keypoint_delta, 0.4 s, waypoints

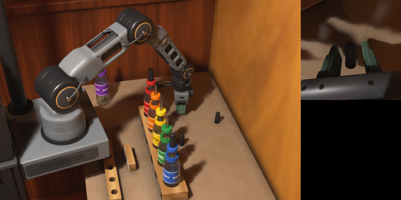R 121 1150 1380, 0 100 0, -2 0 100, 42. Base. Camera 1178, 0 63 78, 100 0 0

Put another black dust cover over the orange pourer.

R499503500501500515501500484 B500500500
